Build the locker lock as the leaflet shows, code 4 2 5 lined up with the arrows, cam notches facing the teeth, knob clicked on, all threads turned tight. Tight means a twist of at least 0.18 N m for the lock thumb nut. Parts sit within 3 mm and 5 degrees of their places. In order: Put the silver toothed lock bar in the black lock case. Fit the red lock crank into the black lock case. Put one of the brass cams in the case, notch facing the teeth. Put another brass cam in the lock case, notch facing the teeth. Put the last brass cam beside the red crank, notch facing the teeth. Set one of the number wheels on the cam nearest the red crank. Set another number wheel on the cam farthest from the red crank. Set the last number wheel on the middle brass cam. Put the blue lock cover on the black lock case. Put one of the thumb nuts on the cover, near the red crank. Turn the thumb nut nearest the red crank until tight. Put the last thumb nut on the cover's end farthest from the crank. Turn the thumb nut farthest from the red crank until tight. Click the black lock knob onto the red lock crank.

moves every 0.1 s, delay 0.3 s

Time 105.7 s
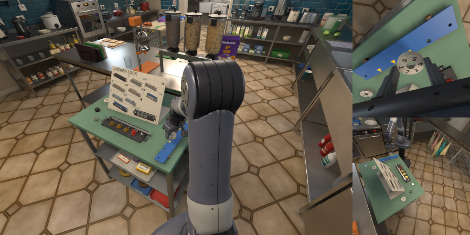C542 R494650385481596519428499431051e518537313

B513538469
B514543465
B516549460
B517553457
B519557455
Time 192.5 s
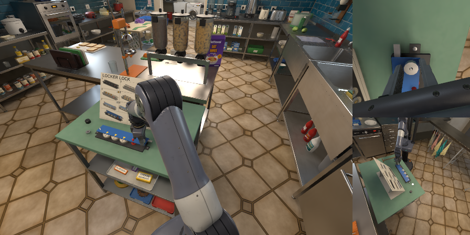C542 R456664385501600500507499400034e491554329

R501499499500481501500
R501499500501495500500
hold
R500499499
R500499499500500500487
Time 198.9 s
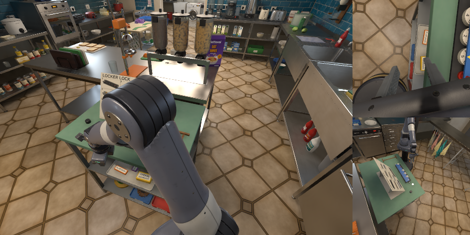C542 R419652349472594520493477597050e487541302

R502499500513457491500
R501499500513456491500
R501499500513455490500
R501499500513456490500
R501499500513455490500
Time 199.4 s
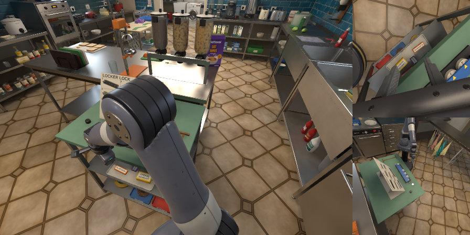C542 R419652349471594520423465553050e487541302

R502500500513455491500
R502500500514455491500
R501499500514455491500
R501499500513455490500
R501499500512459491500
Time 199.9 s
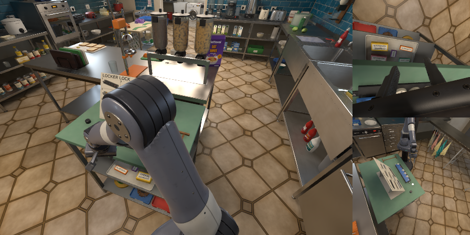C542 R419652349472594519407479469050e487541302

R501499500508474495500
R501499500503492498500
hold
R501500499500500500500
hold
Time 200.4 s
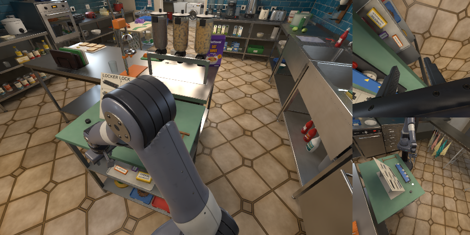C542 R419652349472594520445501417050e487541302

hold
R501499500 B500501499
B501507494
B502517484
B504529472
B506540461
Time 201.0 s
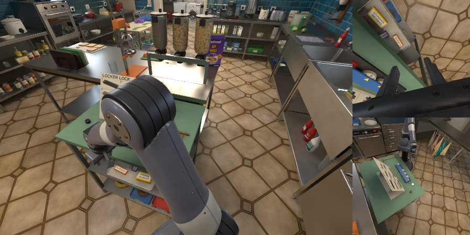C542 R419652349472594520445501416050e487541302

B508549453
B509556445
B510560441
B511563438
B511562439
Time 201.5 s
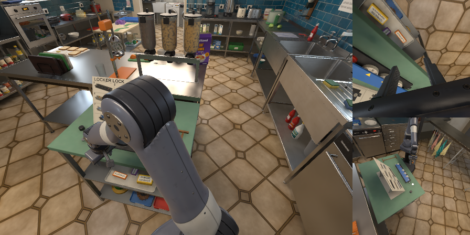C542 R419652349472594520445501416050e487541302

B510559442
B509554447
B507548453
B505537464
B504526474
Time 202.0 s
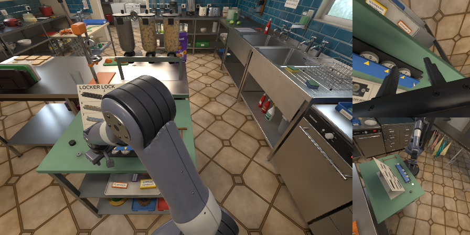C542 R419652349472594520445501416050e489541302

B502515485
B501508492
B504515486
B508529472
B512541461
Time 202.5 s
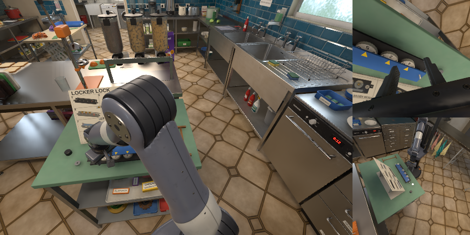C542 R420652350473594520445501416050e488541302

B513545458
B511538464
B507525476
B502509491
hold
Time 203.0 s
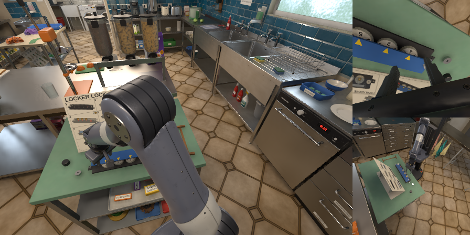C542 R419652349473594520445502416050e489541302

hold
hold
hold
hold
hold
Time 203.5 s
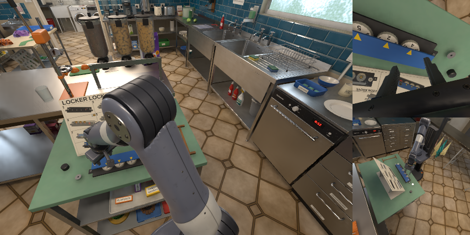C542 R419652349472594520445501416050e487541302

R496500497501497500500
R489501493501494500500
R481502488502490500500
R474503484503487500500
R470504481503485500500
R468504480503484500500
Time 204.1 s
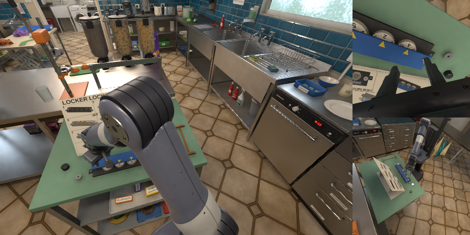C542 R417652348472594519449502414050e486542302

R470503481504484500500
R473503483504486500500
R481502488503490500500
R489501493501494500500
R495499496500497501500
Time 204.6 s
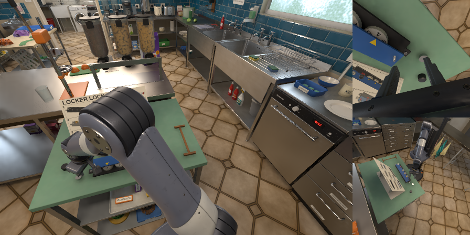C542 R401655338468593517475508404050e477546300

hold
hold
hold
hold
hold
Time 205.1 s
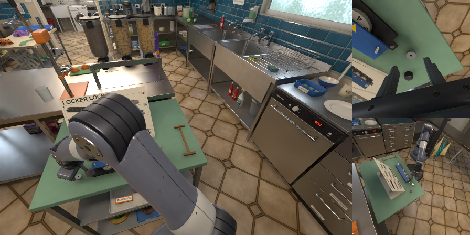C542 R394655334465593515485511402050e474548299

R502499501
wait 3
R500502500499499498500
R498505501498499495500
R496509502497499491500
R494512502496499489500
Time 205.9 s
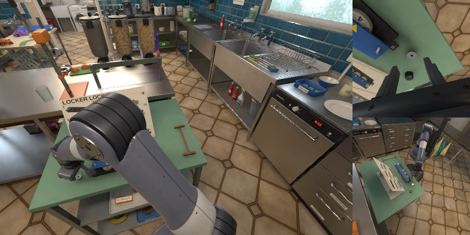C542 R394655335465593515485511402050e474548299

R493515503494499487500
R492515504494499486500
R493514503494499487500
R494513502495499489500
R496514502497499493500
